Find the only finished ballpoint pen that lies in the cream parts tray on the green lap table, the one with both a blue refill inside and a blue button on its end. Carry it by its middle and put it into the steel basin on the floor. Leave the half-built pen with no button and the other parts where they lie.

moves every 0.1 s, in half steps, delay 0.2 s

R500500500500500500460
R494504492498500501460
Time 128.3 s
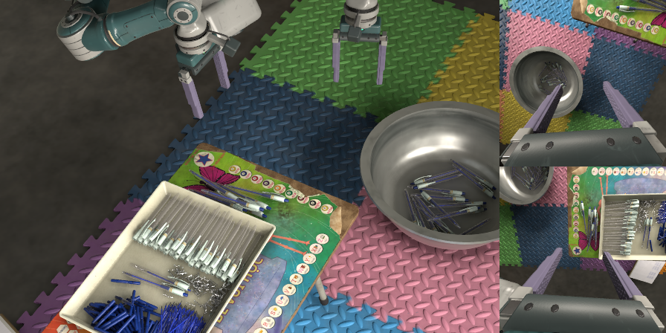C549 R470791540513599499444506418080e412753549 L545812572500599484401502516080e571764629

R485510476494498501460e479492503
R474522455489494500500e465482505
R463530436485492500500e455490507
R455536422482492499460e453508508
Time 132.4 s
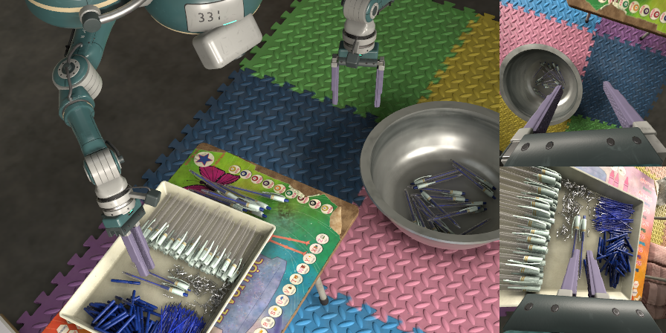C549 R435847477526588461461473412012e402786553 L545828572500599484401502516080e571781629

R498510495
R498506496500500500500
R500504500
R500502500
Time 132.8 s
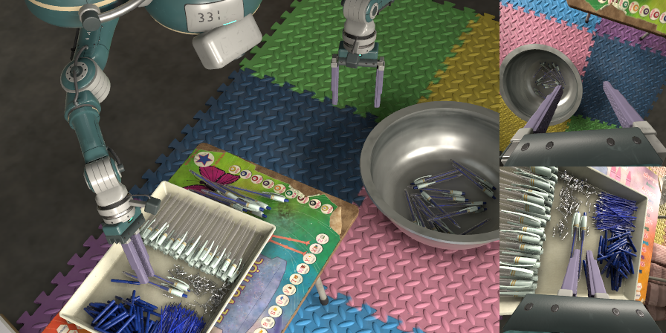C549 R434850475526588460461472412012e406787552 L545828571500599484401502516080e571781629

R497504499
R498506496
R499508498
R500510500
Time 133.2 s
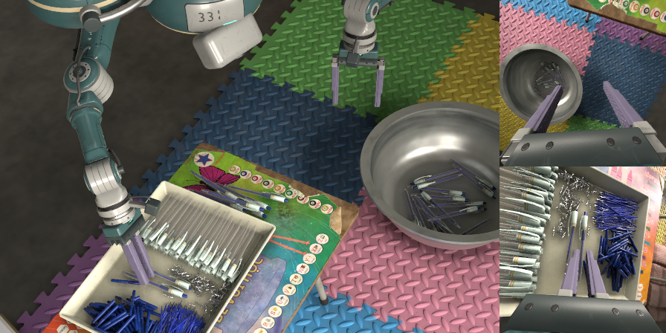C549 R434851475527588460461472412012e407787552 L545828572500599484401502516080e571781629

hold
R498510501500500500496
hold
hold
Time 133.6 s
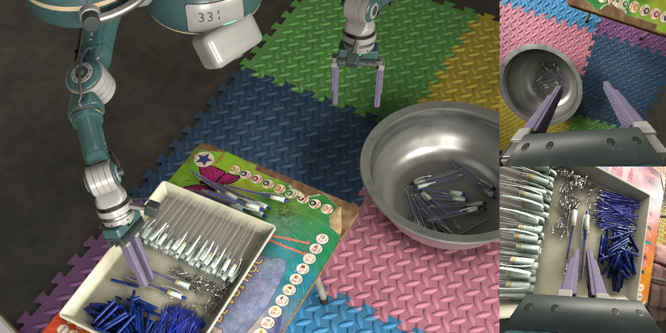C549 R434852475527588460461472412012e409788552 L545829572500599484401502516080e571781629

hold
hold
R500500500500500500497
hold
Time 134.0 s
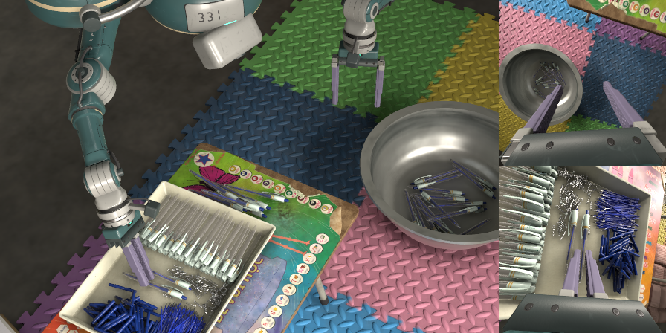C549 R434852475527588460461473412009e409788552 L545828572500599484401502516080e571781629

hold
R501490502
R502472505
R505450511
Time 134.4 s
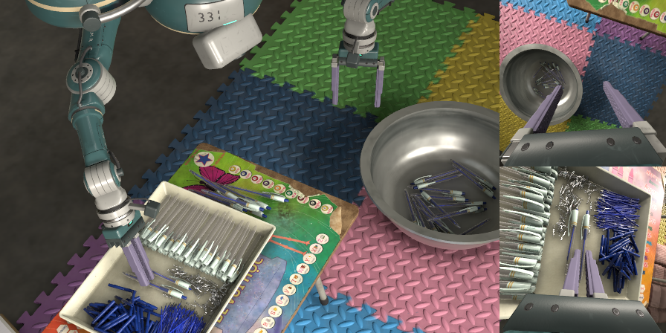C549 R434852475527588461461473412009e409788552 L545828572500599484401502516080e571781629

R507432516
R508432518
R507446516
R505466511
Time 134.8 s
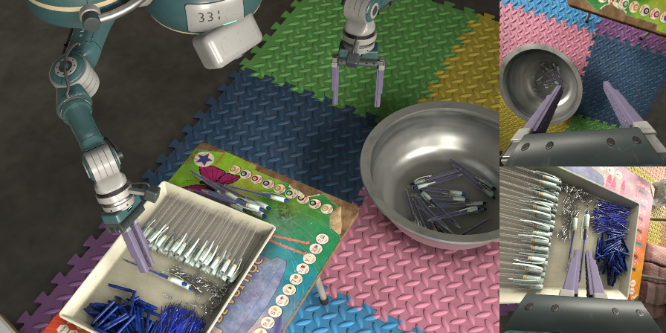C549 R436841477527588460460472412009e401785553 L545828572500599484401502516080e571781629

hold
R502496499500500500500
hold
R500500500
